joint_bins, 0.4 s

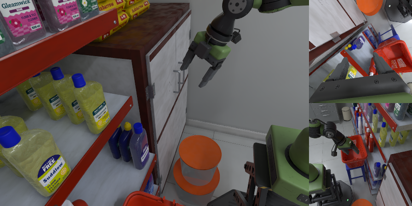R joints 84 3 -15 104 -7 50 -66, -17 -392 519, 0 -40 -91, 45 82 -36, 73. Torso joints 279. Camera 502 -309 816, -72 -32 -61, -35 93 -7

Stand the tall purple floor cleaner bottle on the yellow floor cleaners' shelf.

131 142 126 162 115 51 160 198 128
